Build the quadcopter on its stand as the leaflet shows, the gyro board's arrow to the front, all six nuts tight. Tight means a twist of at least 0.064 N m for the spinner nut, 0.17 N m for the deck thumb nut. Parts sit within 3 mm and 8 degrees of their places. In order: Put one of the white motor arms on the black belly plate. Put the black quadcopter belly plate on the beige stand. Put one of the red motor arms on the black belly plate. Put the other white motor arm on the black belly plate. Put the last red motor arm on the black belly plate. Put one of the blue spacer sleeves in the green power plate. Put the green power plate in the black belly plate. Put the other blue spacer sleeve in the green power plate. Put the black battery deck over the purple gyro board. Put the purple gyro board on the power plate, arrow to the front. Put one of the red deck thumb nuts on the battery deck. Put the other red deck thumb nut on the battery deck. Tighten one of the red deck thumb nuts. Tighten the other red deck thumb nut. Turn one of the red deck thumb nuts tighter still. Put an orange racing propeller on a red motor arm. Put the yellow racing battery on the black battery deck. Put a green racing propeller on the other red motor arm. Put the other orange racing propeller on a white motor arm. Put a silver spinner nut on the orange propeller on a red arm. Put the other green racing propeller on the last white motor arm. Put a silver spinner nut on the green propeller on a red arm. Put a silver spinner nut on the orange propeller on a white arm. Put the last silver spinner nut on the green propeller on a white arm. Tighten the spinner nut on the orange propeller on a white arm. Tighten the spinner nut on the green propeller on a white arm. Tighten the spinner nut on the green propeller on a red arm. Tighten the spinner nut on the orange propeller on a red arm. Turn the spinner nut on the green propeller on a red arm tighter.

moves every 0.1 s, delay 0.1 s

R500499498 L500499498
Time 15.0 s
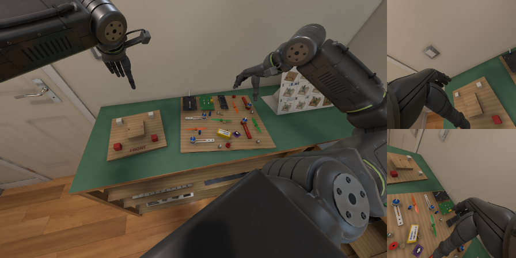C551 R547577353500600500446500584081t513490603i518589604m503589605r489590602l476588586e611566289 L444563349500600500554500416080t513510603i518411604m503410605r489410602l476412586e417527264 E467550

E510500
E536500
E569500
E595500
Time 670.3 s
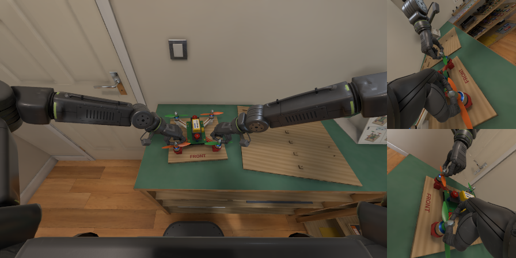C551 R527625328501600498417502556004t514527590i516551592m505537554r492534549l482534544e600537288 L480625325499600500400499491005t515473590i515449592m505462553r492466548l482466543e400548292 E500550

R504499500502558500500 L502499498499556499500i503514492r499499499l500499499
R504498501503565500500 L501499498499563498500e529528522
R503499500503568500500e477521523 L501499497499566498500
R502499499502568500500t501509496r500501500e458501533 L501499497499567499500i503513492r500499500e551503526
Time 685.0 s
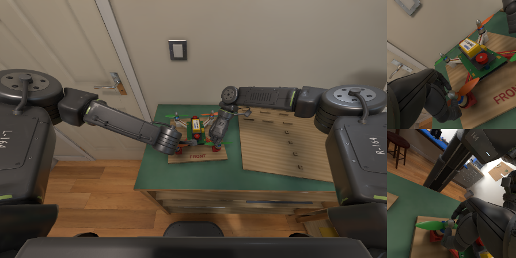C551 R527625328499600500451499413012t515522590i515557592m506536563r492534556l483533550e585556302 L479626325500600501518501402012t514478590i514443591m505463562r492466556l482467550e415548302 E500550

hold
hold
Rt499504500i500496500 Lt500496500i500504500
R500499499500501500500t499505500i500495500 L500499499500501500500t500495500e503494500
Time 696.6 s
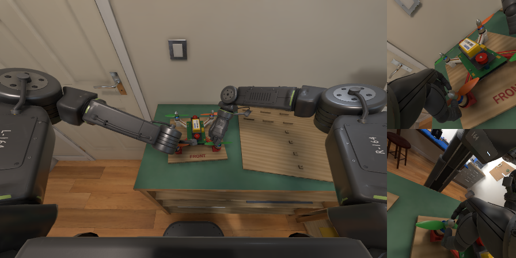C551 R527625328500600500450500413012t514522590i515557592m505536562r492533556l482533550e585555301 L479625325500600500518500402012t514478590i514443592m505464563r492466555l482467550e415548302 E500550

hold
R500499499500501500500t500505501i500495500 Lt501495500i501506500e501497500
L500500499500501500500
R500499499500502500500t500504500i500495500 L500499499500502500500i500506500e503494500
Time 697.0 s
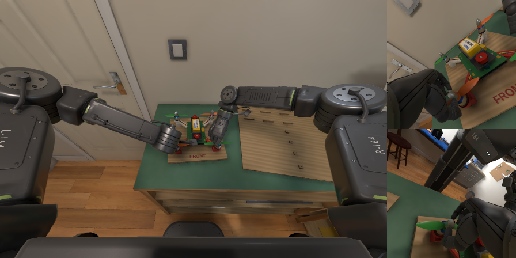C551 R526624328500600500450500413007t514525591i515553592m505536562r492533556l482533550e585555301 L479625325500600500518500402007t514475591i515447592m505464563r492466555l482467550e415547302 E500550

Rt500502500i501494500 Lt500498500
R501500499501502500500t500499499i500497499 L500499499500502500500t500500499i500503498m501500499
R501500499501505500500t500504497i501493496m500500498r500501498l501500499 L500500499500505500500t500495497i501508495m501500498r500500498l500500498
R501500500500522500500t501509495i502490493m500500497r500500497l501500498e513497493 L500500499500523500500t501491495i503512493m500500497
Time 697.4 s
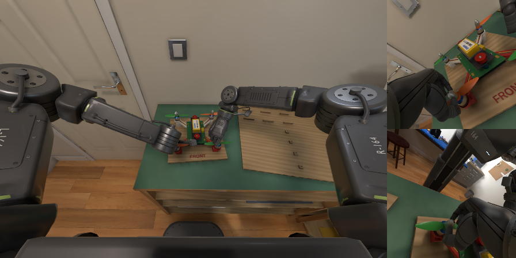C551 R527625328500600500446500416005t514526590i515551592m505536561r492534555l482533549e585555301 L479625325500600500513500401005t515474590i515449591m506464561r492466554l482467549e415546302 E500550

R501500500500541500500t501510495i502489493 L500499499500544500500t501490495m500500497r500500497l501500498
R501499500500555500500t502511496i503488494m500500497r499500498l500500498 L501499499500560500500t501489495i502512494m500500497l501499498e456501475
R501499500500560500500r499500498l500500498 L501499499500565500500m500500497r500500498e457506474
R502499499500562500500m500500497r500500498 L500500498500567500500r500500498l500500498e467501478
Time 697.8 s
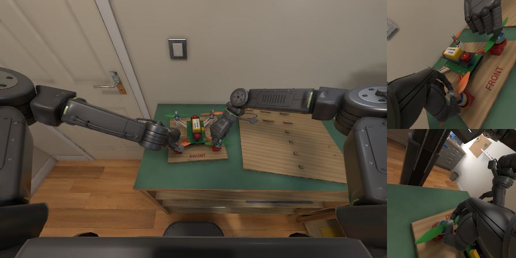C551 R527625329501600500411501455004t514527590i521550592m505536558r492534552l482533547e596552295 L480625325499600499456498410004t515473590i515449592m505464558r492466552l483466547e403545295 E500550

R502499498500560501500t502511495r500500498l501501498e529485475 L500500497500565499500m500500497r500500498l500500498
R501499498500549502500 L500499498500553497500e516460500
R501499497500536502500t505511495i495489493m500500498r500500498l500500498e511491488 L500498501501538497500t501492497m500500497r500500498l500500498e526461506
R500499497500527501500 L500497503502527498500i503515492r500500498e512487504
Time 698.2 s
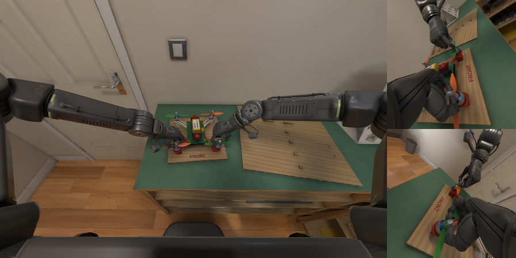C551 R527625329501600500401501515003t512527590i523549592m505536556r492534550l483534545e602546288 L479626324499600498409498458003t514472589i515448593m505464555r492466550l482466545e404536293 E500550

R499499498500524501500 L500497503502524499500
R499499498501523500500i494488492m500501498r500501499l500501499e489472502 L500498501501524499500t500491496m500499499r499499499l500499499
R500499498500524500500e488474502 L499499499500526499500
R500500497500525500500t506511495r500501499e499494499 L499499499500528499500
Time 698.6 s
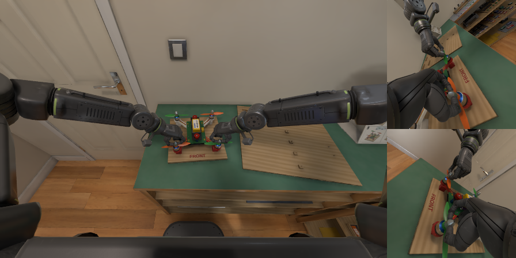C551 R527625329501600500411501546005t516527590i516550592m505537553r492534548l482534543e601538288 L480625325500600500400500490004t516473590i516449592m505463553r491466548l482466543e401544293 E500550

R500500498500527501500t504511494i501488493l500501499e514521494 L500499499500530500500
R501500498500529501500e520538492 L501499498500531500500t499490495r500499499l500499499
R502500498500534500500 L501499498500536500500
R501500498501544500500t501511495i497487492r499501499 L501499498499547500500e523520517
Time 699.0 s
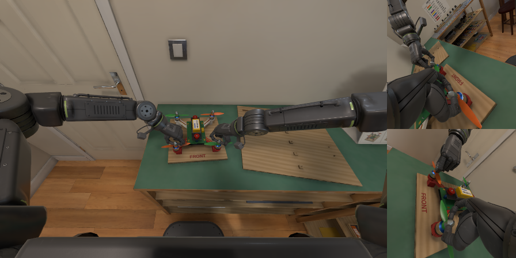C551 R527625328500600499429501571004t517527590i522550592m505537553r492535548l482535543e605547286 L480625325500600501403499524005t516474590i516450592m505463553r491465547l482465543e401553294 E500550

R501499498501554500500 L501499498499558500500
R501499499501560500500e478519521 L501499498499564500500e545511527
R501499499501554500500t502507497i497489493 L502499498499558500500t500493497i501507495e547498523
R501499499502535500500t500501499i500498499 L502499498499537500500t500499499i500501499
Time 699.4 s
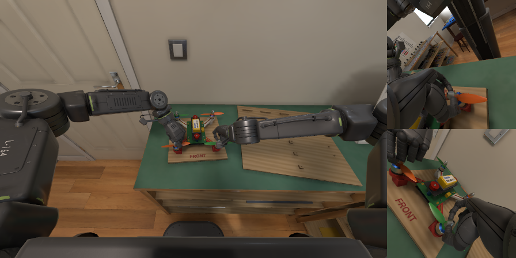C551 R528625328500600499493501600005t517526590i518549592m505537553r491535547l482535543e601554291 L480625325501600500446500584005t515474590i515450592m505463553r491465547l482465543e414557302 E500550

R500500499501508500500t499500500i502501500 L501499498500509500500t500501500i500499500
R500500499500477500500t500499499i504502500e511494490 L501499499500476501500t500502500i500498500e485496493
R500500499500455499500t500498500i502503500 L500499499500451501500t499502500i500498500
R500500499500442499500t500497500i502503500e520482480 L499499499500438501500t499503500i500497500e460487478
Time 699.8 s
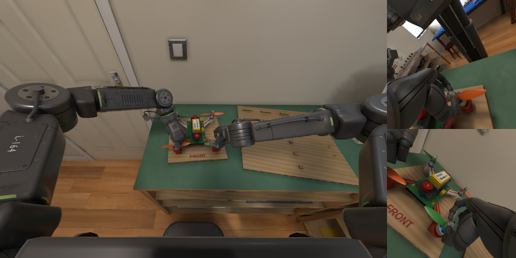C551 R527625328501600499466501594008t516524590i522552592m505537553r491535547l482535543e602552290 L480625325500600501424499565008t515477590i515448592m505463553r491465547l482465543e412555301 E500550

R500499499500441500500t499496501i499506500m500499504r501498502l500499501e515483484 L499498499500437500500t499504500i499494500m500501503r500500501l500501502
R500498500500447501500t498498500i496505500m500500505r501497503l501497503 L499498499500444499500t499504500i499495500m500500505r500501503l500501503
R500498500500455502500i495503500m500499506r500499505l500499504 L499499499500451499500t500501500i499497499m500501506r500501506l501502505
R500498502501461502500i495501500m500500505l500499503e492484504 L499499499500457499500t500498500m500500505l500501503e493475490
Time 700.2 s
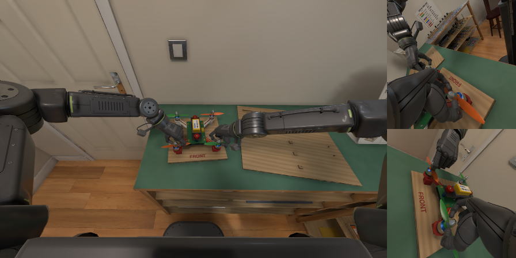C551 R527626328502600498421502561013t515521590i519557592m505537558r492533550l482533545e605546286 L480626325499600500401499511014t514480590i514443592m505463558r492466550l482466546e402548295 E500550

R499497503501470502500m500500504r500500503l500501503 L500499499500466499500m500500504l500500503
R499498501501477501500i498500500r500500502e503513500 L500499498500475499500m500500503r500501502l500500501
R499498499501482501500i498500500r500500502l500500502 L501499498500481499500m500500502r500500502l500500501
R500499498500483501500m500500501e505524499 L500499499500482500500l500500501e525465504
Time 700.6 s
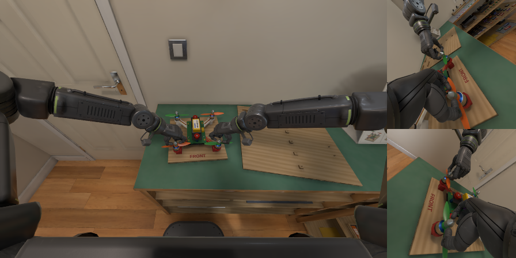C551 R527625329501600500406501534013t514522590i515557592m505537562r492533554l482534548e605547286 L480625325500600500403500476012t514478590i514443591m505464562r492467554l482467548e404537293 E500550

R500500499500484500500r500500502 L499499498500483500500e521472503
R500500499500484500500l501500501 L499499497499483500500r500500501l501500501
R499500499500484500500 L500499497499483500500e485518497
R498499499500477500500 L500500497500475500500
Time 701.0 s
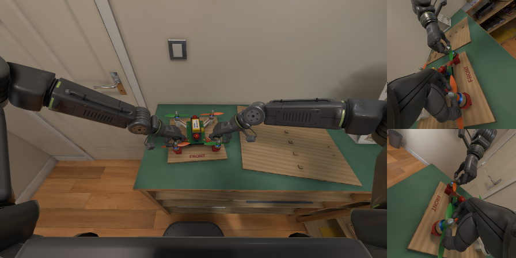C551 R527625329501600500401501515013t514522590i514557592m505537562r492533555l482533549e605553287 L479625325500600499410499456012t514478590i514443591m505464562r492466555l482467549e405534293 E500550

R498499498500462500500 L499500499501460501500l500501501
R499499498500449500500 L497500500501444500500
R499500498500441501500e467514527 L497499500502434500500e504543510
R498499498500438501500e459506530 L499499500502431499500m500500501e525525521
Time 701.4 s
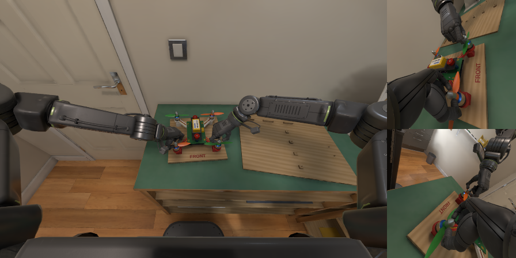C551 R527625328501600500407501463013t514522590i514557592m505537562r492533556l482533550e600559292 L479625325499600498448498415012t514478590i514443591m505464562r492466555l482467550e399550293 E500550

R498499498500437501500e452492533 L501498499502432500500e546501530
R499499499500447500500e454485526 L501499498502443500500e553485529
R500499499500467499500 L500499498502464501500
L499499498
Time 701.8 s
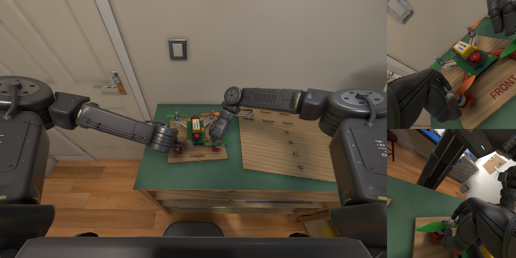C551 R526625328499600500447499415013t514522590i514557592m505537562r492533556l482533550e586556301 L479625325501600500514500401012t514478590i514443591m505463563r492466555l482468550e413549301 E500550

hold
hold
hold
Rt500505500i501495500 Lt500495500i500505500e504494501
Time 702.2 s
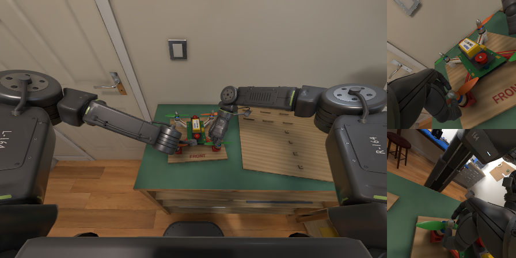C551 R527625328500600500450500413013t514522590i514557592m505537562r492533556l482533550e585555302 L479625325500600500518500402012t514478590i514443591m505463563r492466555l482468550e415549302 E500550

L499500500500501501500
R500499499500501500500i500495500
R500499499500502500500i500495500 L499499499500502500500i500505500
Rt500501500i500500499 L500499499500502500500t500501499i500502499
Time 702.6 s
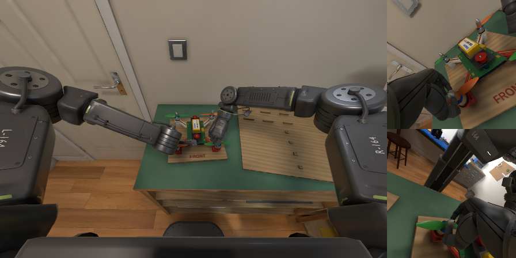C551 R526625328500600500450500414006t514526590i515553592m505537562r492533556l482533550e585556301 L479626325500600500517500401006t514474591i515447592m505463563r492466555l482468550e415547302 E500550

R500500499500505500500t500502500 L500499499500505500500t500496497i501506496m500500498r500500498l501499498
R500500500500522500500t500500499i501496498e514497494 L500500500500522500500t501491495i502510494m500500497e484494491
R501500500500541500500t501504497i502490496m500500498r500501498l500500499 L500500500500542500500t501490496i502510495r500500497
R501499499501554500500t501508496i502487495m500500497r500500497l500500498 L500499499500556500500t502489496i502511496m500500497l500500498e460499476
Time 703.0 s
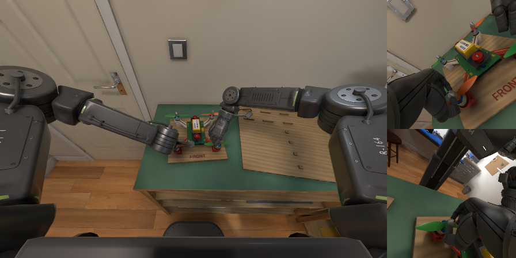C551 R526625328501600500432501427005t514527590i515552591m505537562r492534555l482533549e589554299 L479625325500600500494500400005t514474589i515449590m505463560r492466554l483467548e411545299 E500550

R501499500500559500500t501509496i502488494 L500499499500561500500r500500498e458505474
R502499500500560501500t501510496m500500497r500500498l501500498 L500500499500562500500i502511495m500500497r500500498l500500498e465506477
R502499500500559501500t501510495r500500498l501500498e527484477 L500500498500560499500r500500498l500500498e479500484
R502499499500551501500m500500497r500500498e520486481 L501500499500552498500t500491496i503513493m500500497r500500498e496487494
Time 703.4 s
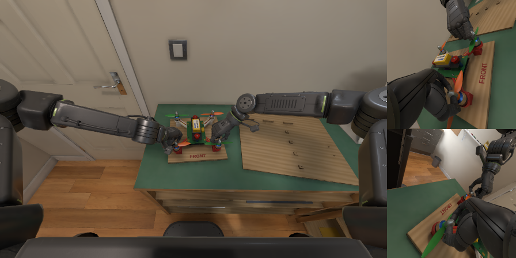C551 R527625329502600500401502489004t515527590i516551592m505537558r492534552l483533547e600549291 L479626325498600499429498430004t516472589i515447592m505463557r492466551l482467546e399546292 E500550

R501499499500542501500r500500498l500500498 L501499500500543498500e510477502
R501499498501536501500e497472496 L501499501501536498500m500500498r500500498l500499498e508490503
R501499499501533501500m500500498r500500498l500500498 L501498501501532499500e496518501
R500499497500530501500e482464503 L500499501501530499500m500499498r500499498
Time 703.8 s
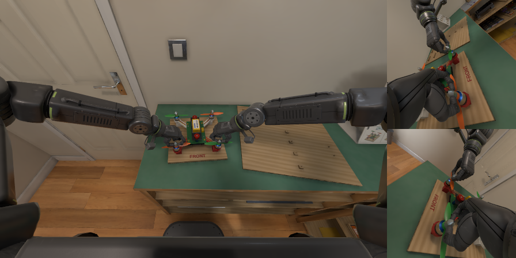C551 R527625329501600500407501537004t515527590i516551592m505537556r492533550l482533545e600540289 L479625325499600500404499471003t514472590i521450592m505463555r492466549l482466544e400543292 E500550

R499499497499527501500e498492499 L500499500500529499500
R499499497499526501500m500501498r500501499l500501499e517524493 L500499499500528499500
R501499498500527501500e524540491 L502499498500528499500
R502499498501533500500 L502499498500534500500t503490495r500499499l500499499
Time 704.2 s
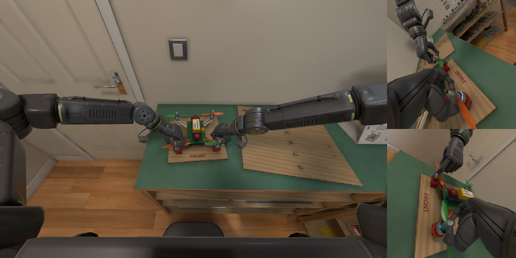C551 R527625328500600499426501567005t514527590i516551592m505538553r492534548l482534543e603542287 L479625325500600501400500509004t514473590i521450592m505462553r492466548l482466544e398553292 E500550

R502499498501544499500 L501499498500545500500
R502499499501554500500t502510495r499501499l500501499 L501499498500555500500
R501499499501560500500e480520520 L501499498499561500500e542512524
R501499499501551501500t501505498i501494498 L501499498499551500500t502495498i497506496
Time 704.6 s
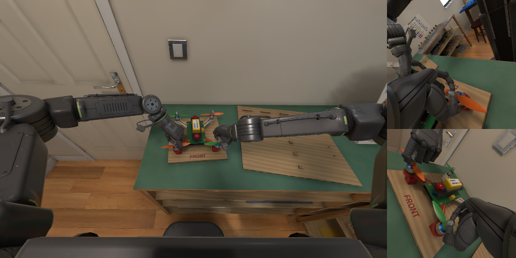C551 R528625328500600499471501596005t515526590i516550592m505538553r491535548l482535543e603553289 L480626325500600501420499560004t515473590i521450592m505462553r492465547l481465543e407560298 E500550

R500499499501531500500t499500500i500501500r501499501l500499501e482502516 L501499498499531500500t499500500i500501500
R500499499501501500500t500499500 L500500498500501500500t499501500i501499500e503499502
R499500499500472499500t500499500i500503500 L500500499500471501500t499502500i501498500e482494491
R500500499500452499500t500498500 L499499499500450501500t499502500i501497500
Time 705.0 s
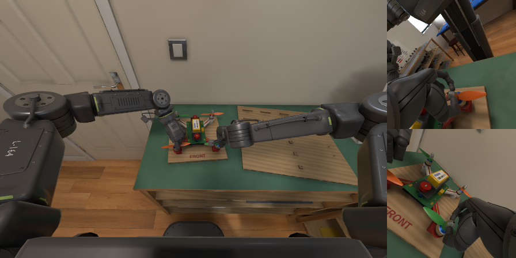C551 R527625328500600500484500599007t514525590i516552592m505538553r492534549l482534544e601553291 L480625325500600501429500570006t515474590i521449592m505462553r492465547l481465543e410559300 E500550

R500500499499442499500t500497500i500503500 L499499499500441500500t500503500i501496500r500500501l500500501
R500499499500443500500t499496500i499503500e511482487 L499499499500442499500t500504501i498495500m500501504r500502502l501502502e470481479
R500498500500449501500t500498500 L499498500500448499500t500502500r500502503
R500497501501455502500i499502500m500500501r500500501l500500501e493479502 L499499500500454499500i496498500m500501506r500501505l501502503
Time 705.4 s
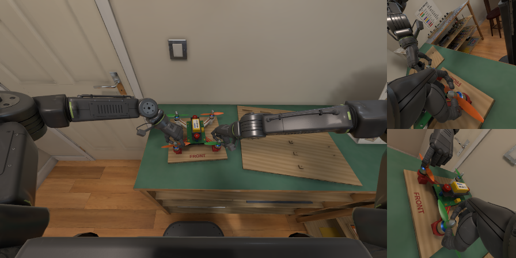C551 R527626328502600499427502568013t514521590i515555592m505538553r492534549l482534544e605547286 L479625326499600500400499509012t514478591i520444592m505463556r492466549l482466544e400553293 E500550

R500497502501460502500t500501500m500499505r499500503l501499502e497496502 L499499499501459499500i496499500m500500505l500501505
R499498502501464501500m500500505r499499503l501499505 L499499498501463499500m500500504e513458500
R499499501500466501500m500500505r500499503l500499504 L500498496500466499500i497500500m500500503r500500502e504480498
R499499499500467501500m500500505r500500502 L501498496499467499500r500500502e490511495
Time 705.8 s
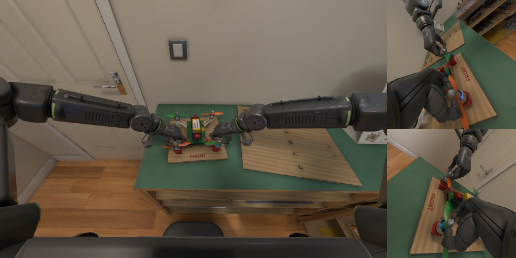C551 R527625329502600500403502524012t514522590i515556592m505537559r492533552l482533548e604548287 L479625325499600500409499459012t514478590i515443592m505464562r492466553l482467549e401540292 E500550

R498499498500461501500m500499504r500500502l500500502 L500499498499461500500l500500501
R498499498500452501500 L499500500501450500500r500500502
R498499498500444501500r500500502 L498499501502441500500
R499499498500440501500e467517527 L499499501502437499500m500500501e518525516
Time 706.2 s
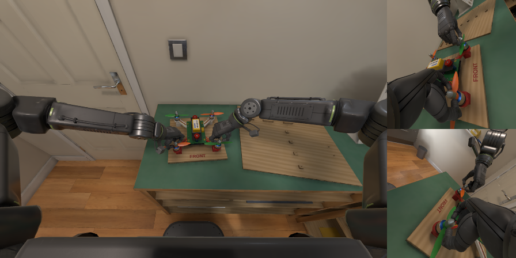C551 R527625329501600500403501476012t514522590i515556592m505536562r492533554l482533550e601557291 L479626325499600498439498421012t514478590i515443592m505464562r492467555l482467550e397552291 E500550

R499499498500438501500 L500498500502436499500e533508525
R499499498500438500500r500501501e452494532 L501499499501436500500e551488532
R499499499500451500500e457486526 L500498498501449501500e549480527
R500499499500471499500 L500498499502470502500
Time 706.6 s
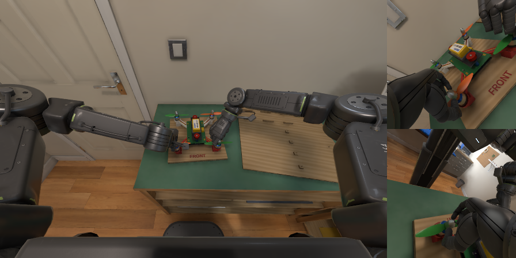C551 R526625328499600500446499416012t514522590i515556592m505536562r492534556l482533550e587557300 L479625325501600499512499401012t514478590i515443592m505464563r492466556l482467550e410551300 E500550

R500499499
hold
hold
L499500499
